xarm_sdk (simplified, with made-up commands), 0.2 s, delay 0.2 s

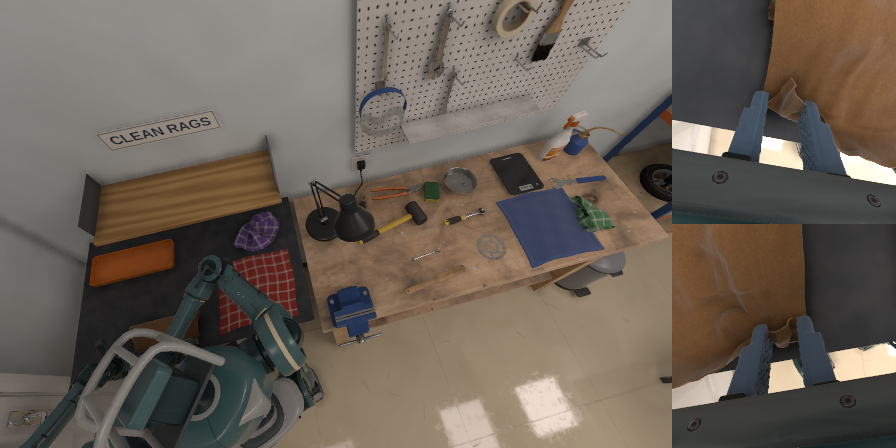R 293 94 34, 35 -12 -93, -33 -94 -1, 23. L 361 279 32, 35 -12 -93, -33 -94 0, 27. Base. Camera -163 -303 1218, 41 -23 -88, -55 -83 -4
right.set_servo_cartesian([293.4, 93.7, 34.3, -179.6, -21.7, -19.3])
right.set_gripper_position(174)
left.set_servo_cartesian([361.0, 278.9, 32.4, -180.0, -21.7, -19.4])
left.set_gripper_position(208)
base.move(0.0, 0.0, 0.0)

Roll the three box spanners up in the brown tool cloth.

right.set_servo_cartesian([287.3, 89.2, 40.3, -179.6, -20.7, -19.3])
right.set_gripper_position(217)
left.set_servo_cartesian([359.2, 286.5, 38.1, -179.9, -20.7, -19.4])
left.set_gripper_position(216)
base.move(-0.1, 0.0, 0.0)
